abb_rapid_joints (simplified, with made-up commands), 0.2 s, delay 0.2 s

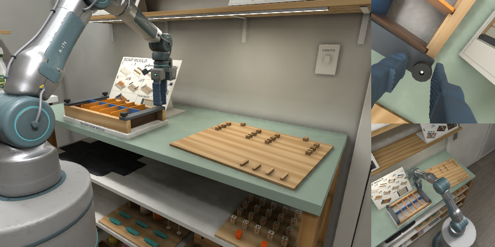R joints 10 32 86 0 61 77, 622 -105 100, 0 -1 -100, 100 5 0, 38. Torso joints 104. Base. Camera -398 -600 359, 89 34 -30, 35 -94 1
MoveAbsJ [9.9,31.9,86.5,-0.3,61.2,77.3], v10, fine, tool0;
g_MoveTo 38.1;
Set_torso [104.1];
Set_base [0.0,0.0,0.0];

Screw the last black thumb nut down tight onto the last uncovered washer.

MoveAbsJ [8.9,30.6,88.7,-0.1,60.2,25.7], v50, fine, tool0;
Set_base [0.0,0.1,0.0];
